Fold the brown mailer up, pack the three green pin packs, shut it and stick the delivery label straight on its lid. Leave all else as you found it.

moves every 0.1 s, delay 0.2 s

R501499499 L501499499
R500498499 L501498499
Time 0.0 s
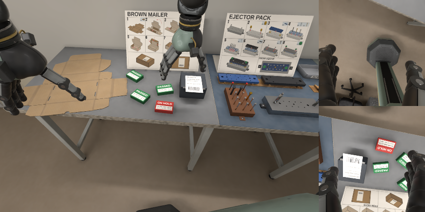C550 R524582363500600500402500482126t500425645i523574647m500574647r477574647e578497310 L433571316500600499599500517126t500576645i523426647m500426647r477426647e393489252 E491549

R500494499e498496501 L500494499e501495502
R500489499e499490501 L500489499e500490502
R501484498e499485501 L501484499e500485502
R501481498e499483501 L501481499e501482502
R501477499e498480501 L501476499e502479501
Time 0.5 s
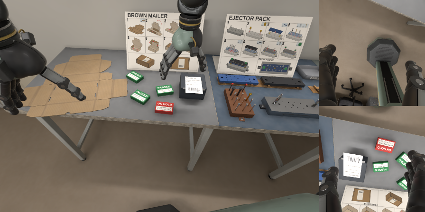C550 R524582363500600500402500482126t500425645i523574647m500574647r477574647e578497310 L433570316501600499599500517126t500576645i523426647m500426647r477426647e393489252 E491549

R500474499e497478500 L500474499e502478501
R500475499e497479500 L500476499e502478501
R500478499e498481501 L500478498e502479502
R501480499e498481502 L501479498e501480502
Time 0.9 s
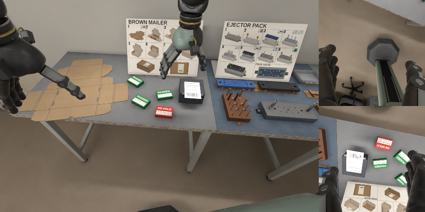C550 R524580362500600500402500482126t500425645i523574647m500574647r477574647e578495310 L433569316501600499599499517126t500576645i523426647m500426647r477426647e394487251 E491549

R501480499e498481501 L501480499e501480502
R501480499e498481501 L501481499e501481503
R501481499e498482502 L501481499e500481503
R500480499e498481502 L500479499e501480502
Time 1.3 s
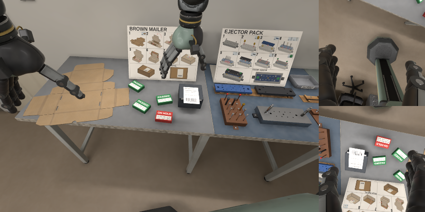C550 R524580363500600500402500482126t500425645i523574647m500574647r477574647e578495310 L433569316501600499599500517126t500576645i523426647m500426647r477426647e394487251 E491549

R500480499e498481502 L500480499e501480502
R501479499e498480501 L501479498e501480502
R501478498e498480501 L501478498e501480502
R500479498e499481501 L501479499e501480502
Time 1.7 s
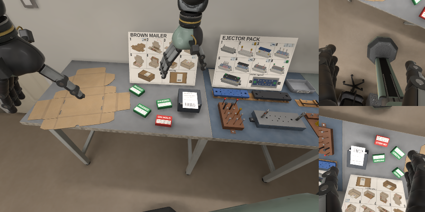C550 R524581363500600500402500482126t500425645i523574647m500574647r477574647e578495310 L433569316501600499599500517126t500576645i523426647m500426647r477426647e394487251 E491549

R500480499e498481502 L500480499e501480503
R501480499e498481502 L500480499e501480503
R501479499e498480501 L501479499e501480502
R501480499e498481501 L501480499e501480502
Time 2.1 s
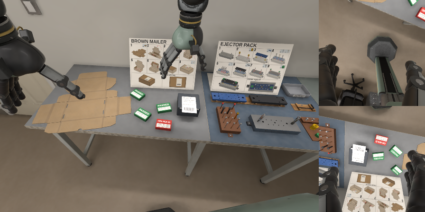C550 R524581363500600500402500482126t500425645i523574647m500574647r477574647e578495310 L433569316501600499599500517126t500576645i523426647m500426647r477426647e394487251 E491549

R500480498e498481502 L501480498e501480502
R500478498e498481502 L500478498e501480502
R501478499e498481501 L500478499e501480502
R501480499e498481501 L501480499e501480503
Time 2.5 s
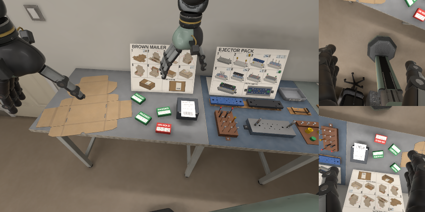C550 R524581362501600500402500482126t500425645i523574647m500574647r477574647e578495310 L433569316501600499599500517126t500576645i523426647m500426647r477426647e394487251 E491549

R501484499e499482503 L501484499e500481504
R501489499e499487504 L501489499e499485504
R500494499e499493502 L501494499e500493503
hold
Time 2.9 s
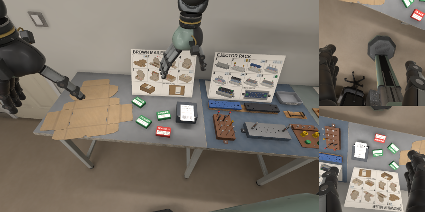C550 R524582363501600500402500482126t500425645i523574647m500574647r477574647e578496310 L433570316501600499599500517126t500576645i523426647m500426647r477426647e393488252 E491549

hold
R501498498
hold
hold
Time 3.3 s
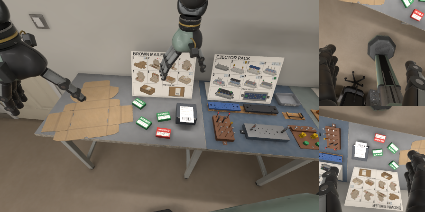C550 R524582362500600500402500482126t500425645i523574647m500574647r477574647e578497310 L433571316501600499599500517126t500576645i523426647m500426647r477426647e393489252 E491549

B501501500
B505506500
B511513499
B518520499
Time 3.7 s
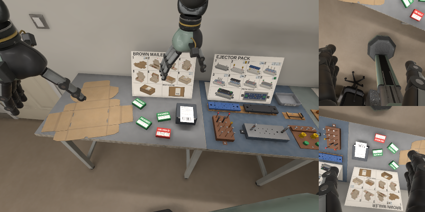C550 R524582362500600500402500482126t500425645i523574647m500574647r477574647e577497311 L433571316500600499599500517126t500576645i523426647m500426647r477426647e392489252 E491549

B523525499
B528531499
B532536499
B537541499
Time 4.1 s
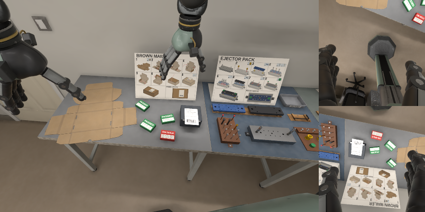C549 R524582363500600500402500482126t500425645i523574647m500574647r477574647e575497312 L433571317500600499599500517126t500576645i523426647m500426647r477426647e391489254 E491549

L500498497 B540545498
B543548498
B544549498
B546551498
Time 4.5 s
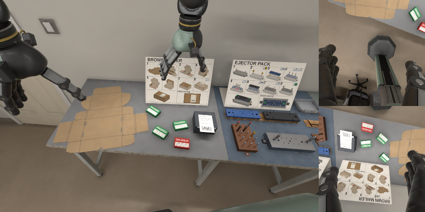C550 R524582363500600500402500482126t500425645i523574647m500574647r477574647e574497312 L433570316500600499599500517126t500576645i523426647m500426647r477426647e390489254 E491549

B546550498
B546551498
B544550498
B542547498
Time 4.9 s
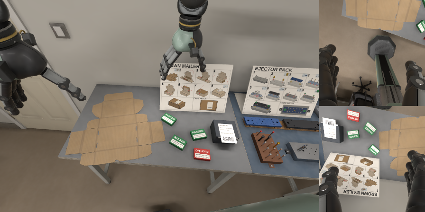C550 R524582362501600500402500482126t500425645i523574647m500574647r477574647e575497312 L433571316501600499599500517126t500576645i523426647m500426647r477426647e390489254 E491549

B540544499
B537541499
B532536499
B528531499
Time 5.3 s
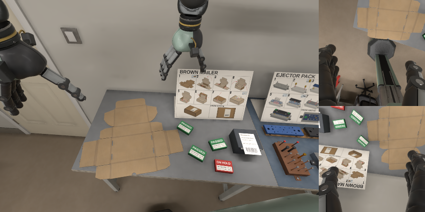C550 R524582362501600500402501482126t500425645i523574647m500574647r477574647e579497310 L433571316501600499599499517126t500576645i523426647m500426647r477426647e394489251 E491549

B522525499
B517519499
B511512499
B505506500
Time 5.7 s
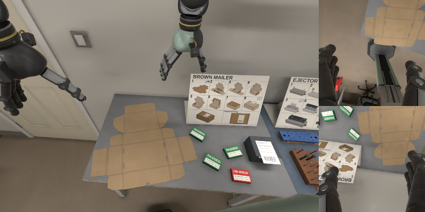C550 R525582362501600499402501482126t500425645i523574647m500574647r477574647e580497309 L434571315501600499599499517126t500576645i523426647m500426647r477426647e394488251 E491549

hold
hold
hold
hold
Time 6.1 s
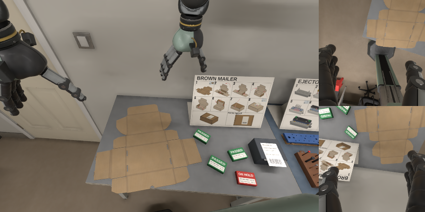C550 R524582362501600500402500482126t500425645i523574647m500574647r477574647e579497310 L434570315501600499599500517126t500576645i523426647m500426647r477426647e394488251 E491549

hold
E503504
E517522
E536547
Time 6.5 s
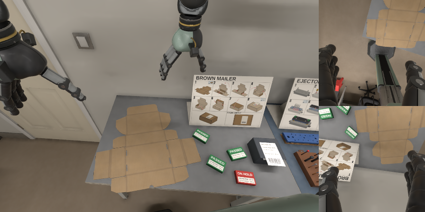C550 R524582363500600500402500482126t500425645i523574647m500574647r477574647e578497310 L433571316501600499599500517126t500576645i523426647m500426647r477426647e393489252 E491549

E548564
E545559
hold
hold
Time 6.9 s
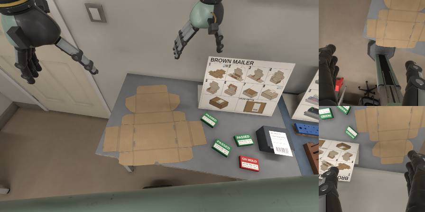C561 R543579361500600500400500497126t500425645i523574647m500574647r477574647e589494301 L446567328500600499600500502126t500576645i523426647m500426647r477426647e397485270 E499560

hold
hold
hold
hold
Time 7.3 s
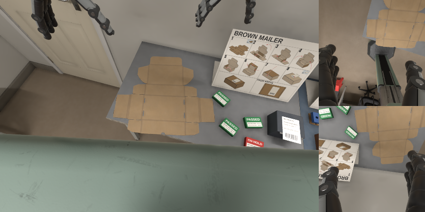C566 R552578359500600499400500504126t500425645i523574647m500574647r477574647e593492296 L453566333500600499600500495126t500576645i523426647m500426647r477426647e400484279 E503566

hold
Li500499500r500499500
Li500493497r500493497
Li500486493r500486493
Li500482490r500482490
Li500479486r500479486
hold
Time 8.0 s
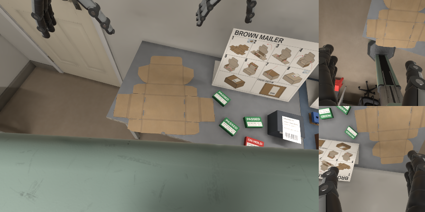C566 R552578359500600499400500504126t500425645i523574647m500574647r477574647e593492296 L453566333500600499600500495126t500576645i523417643m500426647r477417643e400484279 E503566

Li500490492r500490492
Li500494496r500494496
hold
Ri500501499r500501499
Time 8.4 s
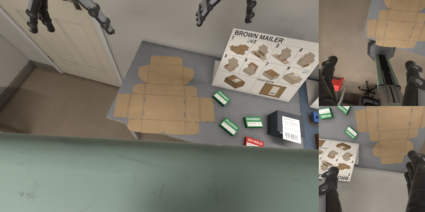C566 R552578359500600499400500504126t500425645i523574647m500574647r477574647e593492296 L453566333500600499600500495126t500576645i523400631m500426647r477400631e400484279 E503566

Ri500508497r500508497
Ri500517492r500517492
Ri500524486r500524486
Ri500519487r500519487
Ri500514489r500514489
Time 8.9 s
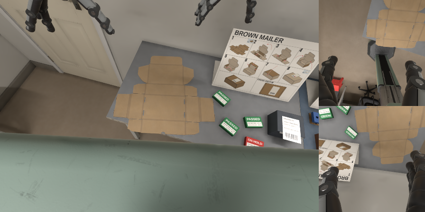C566 R552578359500600499400500504126t500425645i523585642m500574647r477585642e593492296 L453566333500600499600500495126t500576645i523397629m500426647r477397629e400484279 E503566

hold
hold
hold
R499514501501500500500t500503500m500498500 L504515506501486499500t500497500m500503500
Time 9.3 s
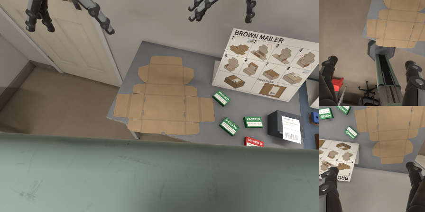C566 R552578359500600499400500504126t500424645i523601630m500574647r477601630e593492296 L453566333500600499600500495126t500576645i523397629m500426647r477397629e400484279 E503566

R499528504502500501500t500506500m500494500 L509532514502471498500t500494500m500506500
R499534507502500501500t500509500m500491500 L510539518502466497500t500491500m500509500
R499534508502500501500t500511500m500490500 L511538518502466497500t500490500m500510500
R498533505502500501500t500510500m500489500 L510537517503466497500t500490500m500511500e503518524
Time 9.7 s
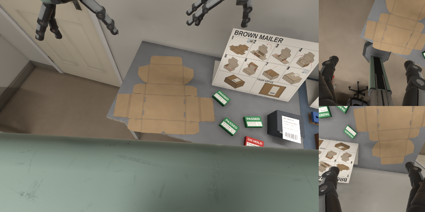C566 R552585361500600501400500504123t500428645i523602629m500569647r477602629e596498300 L456575338502600501597498523123t500571645i523397629m500431647r477397629e400490288 E503566

R498532503503500501500t500508500m500489500 L510537515503466497500t500492500m500511500e502523526
R498532504t500506499m500489499e503523514 L510537514502466497500t500493500m500511500e501530530
R498533505502500500500t500506499m500489499e503526515 L510537516502466497500t500494500m500511500
R499534506503500500500t500506499m500489499e501524513 L510537518501466497500t500494499m500511499
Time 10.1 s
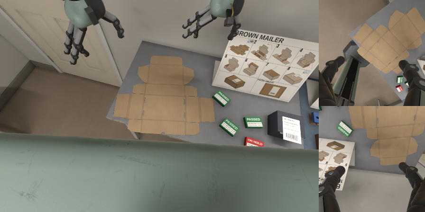C566 R551601363499600504400498504099t500439646i523602629m500556647r477602629e597506305 L460592346504600505573494568100t500561646i523397629m500444647r477397629e400500299 E503566

R499533506503500501500t500507500m500489496e501521510 L510537517500466497500t500493499m500511495
R499532505502500501500t500508500m500489491e499520510 L511536516500466497500t500492499m500511490
R498532505502500501500t500509500m500489487e496520511 L511535515500466497500t500492500m500511487
R498533505503500501500t500509498m500490488e497523511 L510536515499466496500t500491497m500510488
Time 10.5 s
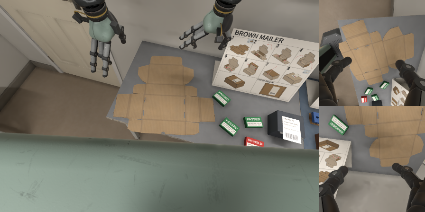C566 R550616366498600507400497504079t500446645i523602629m500542644r477602629e598515309 L464609354504600508529492595079t500554645i523397629m500458644r477397629e405511309 E503566

R498533505t500509494m500496493e502530510 L510537516499466496500t500491494m500504493
R498532505502500501500t500509492m500496497 L510536517499467496500t500490492m500504497
R499534505502499501500t500509489m500497499 L511537517499466496500t500491489m500503499
R499533506503499501500t500510488 L511536516500466496500t500490488
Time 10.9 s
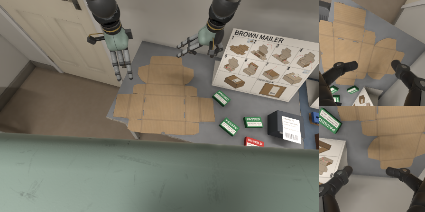C566 R549630369497599510400496504058t500456642i523602629m500532631r477602629e598527314 L468626362504600508477493597058t500544642i523397629m500468631r477397629e411523318 E503566

R498532505503500501500t500509492m500499500 L510537516500466495500t500491492m500501500
R498532505503500500500t500504501i500499501m500493498r500499501 L509537516500466494500t500497501i500502502m500507498r500502502
R498533505503500500500t500496504i500501500m500499500r500501500 L509536516501466494500t500505504i500500501m500501500r500500501
R498533506502500501500t500498499e489521507 L510536516501466494500t500502499e514532507
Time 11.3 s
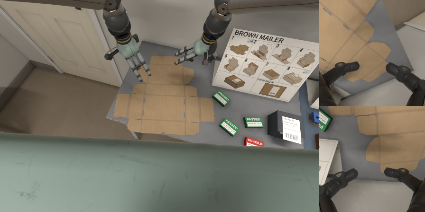C566 R548645372495599513400495504043t500468630i523602629m500529631r477602629e596537316 L472643369506599510431497573043t500532630i523397629m500471631r477397629e416538324 E503566

R498533506502500501500t500502497e493528505 L510537516501466494500t500498497
R498532506503500501500t500504496e496534504 L510537516501467494500t500495496
R499531504t500502499m500496498 L510534515501469495500t500497499m500505498
R499518502t500506498i500498502m500488495r500498502 L506520509501480497500t500493498i500502502m500513495r500502502
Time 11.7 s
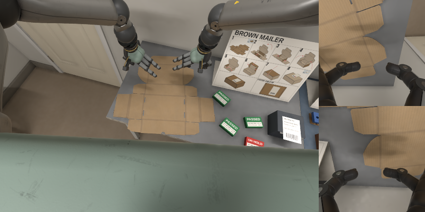C566 R547660375494599516400494504042t500467630i523602630m500528631r477602630e593548318 L477659377508599514404503529043t500533630i523398630m500472631r477398630e422552326 E503566

Rt500502500i500502498m500501500r500502498 Lt500499500i500499499m500499500r500499499
R500498499501500500500i500502498r500502498 L500498499
Rt500499500
Li500498498r500498498
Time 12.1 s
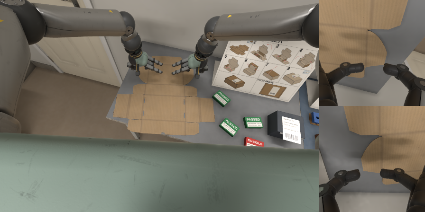C566 R546668376494598517400493503034t500471629i523601631m500523629r477601631e592552318 L478667380507598517400506505033t500528629i523399631m500478629r477399631e425558326 E503566

hold
R500499499 L500499499
L500498498i500497497r500497497
R500498498
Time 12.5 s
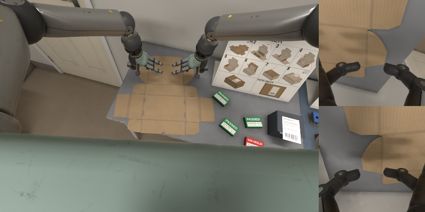C566 R546668377494598517400493503040t500470629i523601631m500528630r477601631e592552318 L479667381507598517400506506040t500530629i523400631m500472630r477400631e425558326 E503566

hold
hold
hold
R502505504500500501500 L509507504499486500500
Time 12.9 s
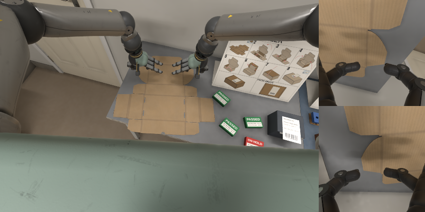C566 R546667376494598517400493503040t500470629i523601631m500528630r477601631e592552318 L479667380507598517400506506040t500530629i523400631m500472630r477400631e425558326 E503566

R505512510500499503500 L518515509499472501500
R507515512499499503500 L523518510499467502500
R507514511499500503500 L523518511500467503500
R504512510499500503500 L520517510500469503500
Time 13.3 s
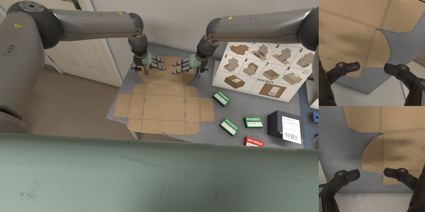C566 R548672380491598517400491503040t500470629i523601631m500528630r477601631e591556319 L485672384500598517404505473040t500530629i523400631m500472630r477400631e437565328 E503566

R504511509500500503500 L517516508499472502500
R503511508500500502500 L512518505500479501500
R503511508500499502500 L507523501500488501500e558523479
R502511506e489519500 L501524499500494501500e554525475
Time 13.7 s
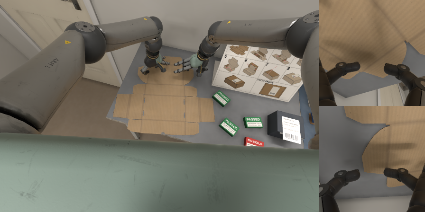C566 R550678385487598515401486503040t500470629i523601631m500528630r477601631e588562319 L492680388490598514423502436040t500530629i523400631m500472630r477400631e462575324 E503566

R501511503500500501500 L501518500
R500511500 L499513499
R498510499 L498512497i500498498
R497508500 L496513495e497506498
